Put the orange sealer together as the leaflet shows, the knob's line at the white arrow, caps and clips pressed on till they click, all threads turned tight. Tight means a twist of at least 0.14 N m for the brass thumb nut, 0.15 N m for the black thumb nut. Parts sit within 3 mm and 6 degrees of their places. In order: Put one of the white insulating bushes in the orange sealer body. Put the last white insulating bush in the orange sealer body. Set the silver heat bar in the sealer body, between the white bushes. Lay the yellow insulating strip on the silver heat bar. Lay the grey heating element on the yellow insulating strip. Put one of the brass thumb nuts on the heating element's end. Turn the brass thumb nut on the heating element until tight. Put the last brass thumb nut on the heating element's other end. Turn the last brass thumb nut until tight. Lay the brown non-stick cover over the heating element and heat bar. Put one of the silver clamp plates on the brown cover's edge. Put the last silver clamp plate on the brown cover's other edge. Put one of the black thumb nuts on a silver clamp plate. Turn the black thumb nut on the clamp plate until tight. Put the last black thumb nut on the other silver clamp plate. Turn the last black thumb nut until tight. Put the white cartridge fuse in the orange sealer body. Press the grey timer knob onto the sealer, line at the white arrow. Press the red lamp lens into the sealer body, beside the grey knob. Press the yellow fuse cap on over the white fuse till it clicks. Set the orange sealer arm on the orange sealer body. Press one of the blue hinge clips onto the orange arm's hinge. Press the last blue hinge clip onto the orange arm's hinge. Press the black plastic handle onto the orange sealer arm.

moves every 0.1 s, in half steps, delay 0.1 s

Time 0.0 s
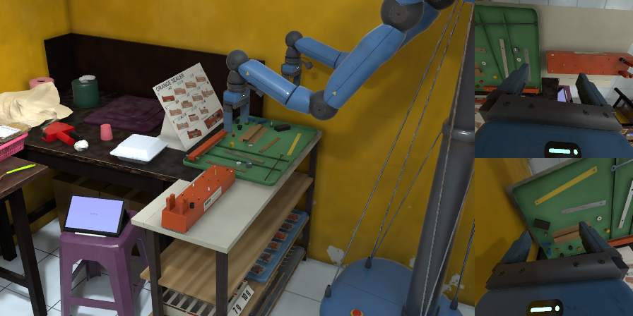C526 R560678769500600500445500416094e626630725 L501670655500600500445500416094e570637623

hold
B501502501
B505508505
B510516510
R495500496 B514523516
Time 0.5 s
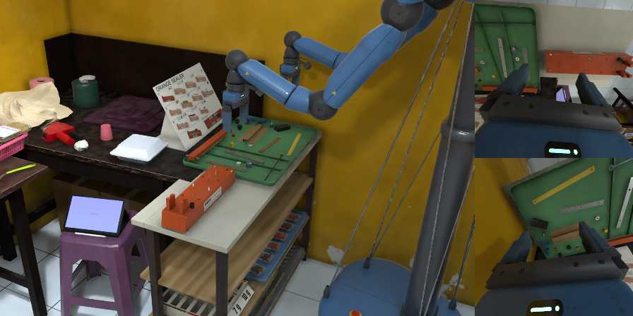C526 R557678767500600500446499416094e624631724 L500669653499600500446499416094e569637622

B518530520
B522537524
B525542527
B527546530
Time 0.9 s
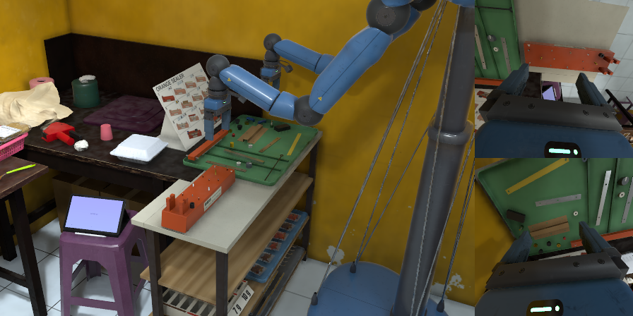C526 R533678752500600500452500412094e605631715 L483670634500600500452500412094e556637610

B528549532
B529550533
B529551533
B529550533
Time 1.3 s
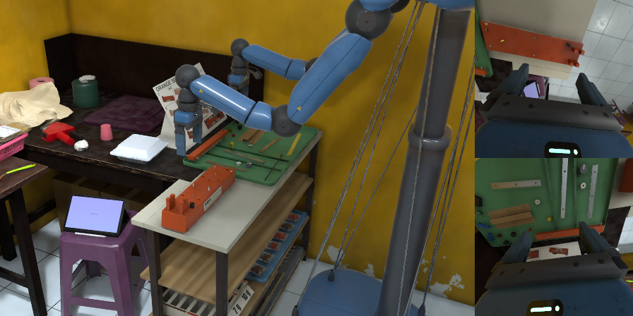C526 R500678727500600500461500408094e576631698 L462670605500600500461500408094e537637588

B528548532
B526545530
L504496501 B523540526
B520534522
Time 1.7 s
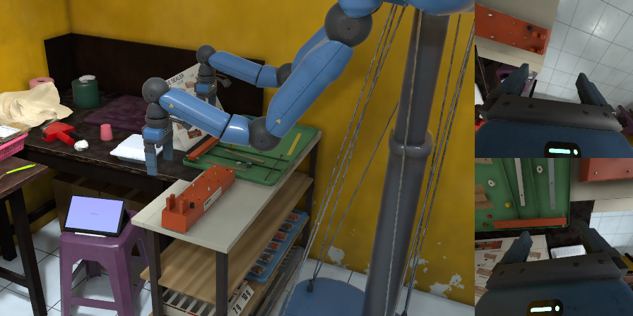C526 R470678700500600500470500405094e548630677 L444670574500600500470500405094e521637565

B517529519
B513522515
B509514509
B504506504
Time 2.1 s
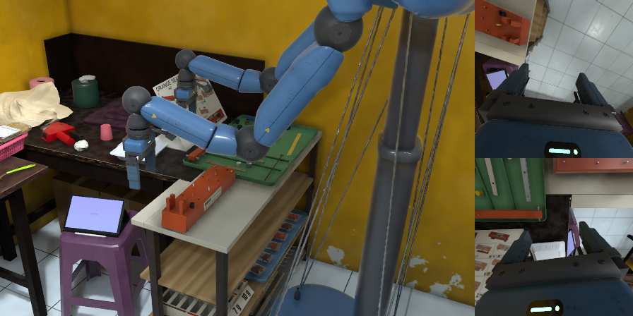C526 R455678683500600500475500403094e533630664 L435670557500600500475500403094e512637550

hold
hold
hold
hold
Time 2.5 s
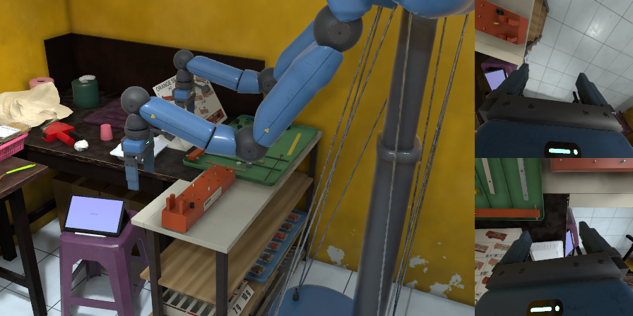C526 R455678683500600500475500403094e531630662 L436670556500600500475500403094e511637548

hold
R515510513500504500500 L490496478497492503500
R536524532500508500500 L484488457494482506500
R554534549500510500500 L484480438491476508500
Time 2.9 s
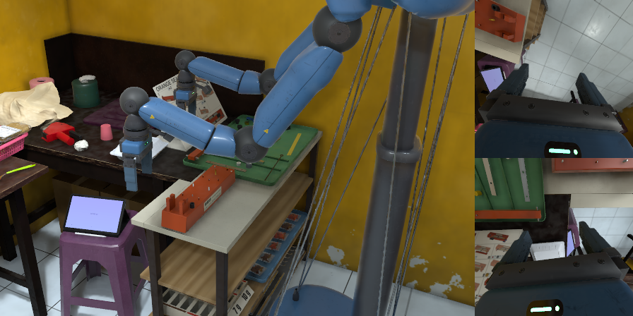C526 R457680685500600500473500404094e532631663 L434669553498600498479498402094e511637547

R563538560500512500460 L485476424488472511500
R568542564500514500460 L489476410488468513500
R567544561500514500460 L496476402489468513500
R565544559500514500500 L506478397491470514500
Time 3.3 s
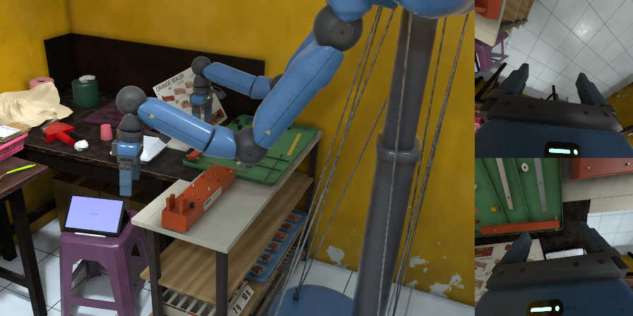C526 R471689698500600499464499407089e542637666 L431664535491599489502489401094e510636543

R565542561503514499460 L515480395491470514500
R567542561503512499463 L526480399491472514500
R568544562500512500500 L535478402491474514500
R566544563500514500500 L543480405491474514500
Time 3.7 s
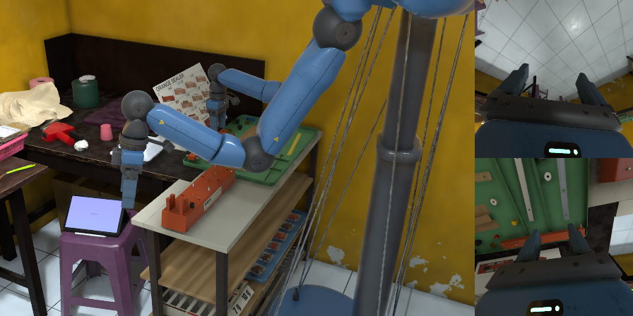C526 R485699712500600500455500411052e551641668 L435660512484597481525485404094e514638536

R566542563502514501500 L550480409493476515500
R565542561502514501500 L559482414493476515500
R565542559501514498500 L566482418496476513500
R565542559501514498500 L572482424496478513500
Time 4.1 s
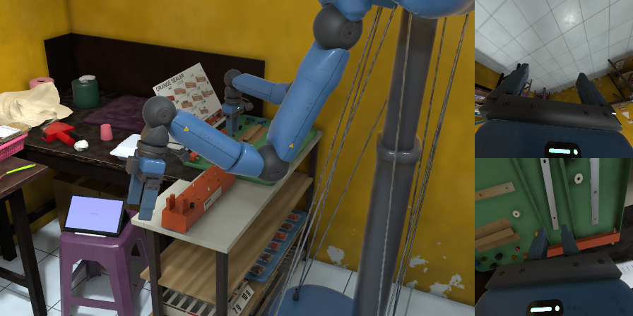C526 R500709725500600500445500416030e558643671 L447656492477593473545485412094e523642531

R563540560502512501500 L578484433496480513500
R555536551502510501500 L585484443496480513500
R545528542500510500500 L590482449496480513500
R534520532501508498500 L594484456496480513500
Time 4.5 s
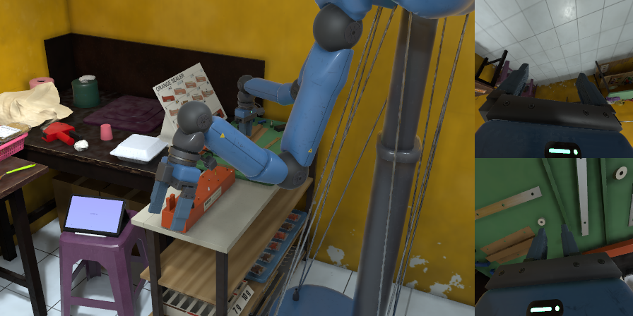C526 R513717737500600500438500422030e562642676 L465652478472590466560489420094e535646530

R520514521 L597484466497480516500
R510510509502502501500 L598484477497480516500
R503508503 L595486486498482514500
R502508501 L583486495498484512500
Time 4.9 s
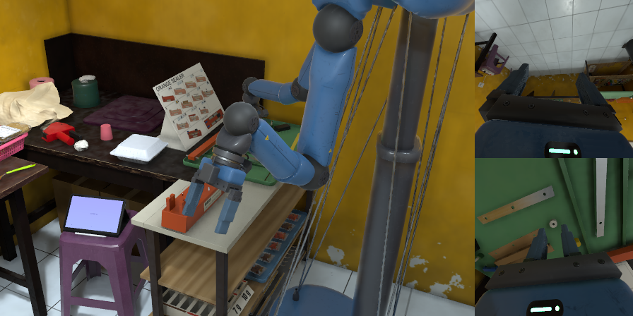C526 R517720741500600500435500424030e562641679 L486648471467586460572495430094e549649535

R500508500 L571488502499486510500
L549494503498490506500
R498504499 L530496503499494504500
L514498502
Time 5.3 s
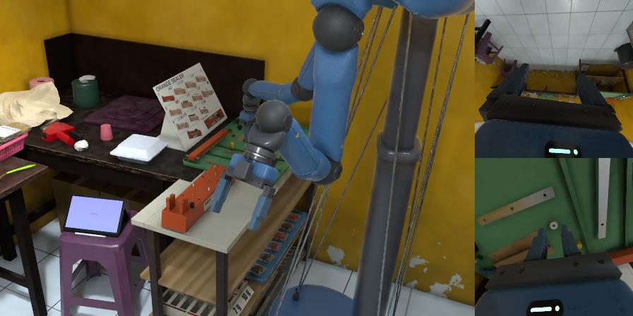C526 R517722742500600500435500424030e562641679 L500646471465583456578500437094e558650543

hold
hold
hold
hold
hold
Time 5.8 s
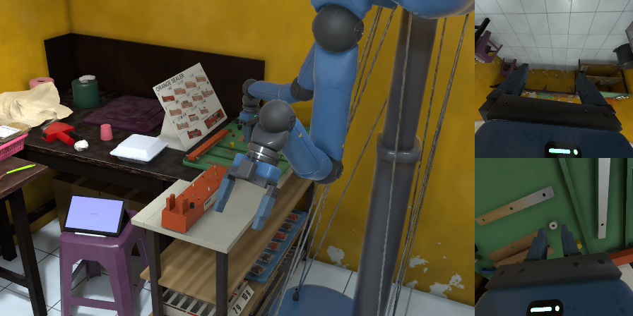C526 R517722741500600501435500424030e562641679 L501646471465583456578500438094e559650544

hold
R503518499498500499500
R505536497
R504536499
R502526501
